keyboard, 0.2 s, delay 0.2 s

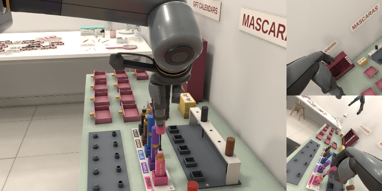R 35 278 542, 0 100 4, 5 -4 100, 10, tips 17 34 123, 25 61 124, 6 61 125, -14 43 56. L -25 57 1043, 0 100 0, -99 0 -12, 96, tips 17 13 122, 29 -106 123, 6 -107 125, -18 -107 121. Base. Camera 448, 0 39 92, 100 0 0

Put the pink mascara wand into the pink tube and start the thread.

R> d1 f9 q8 x10
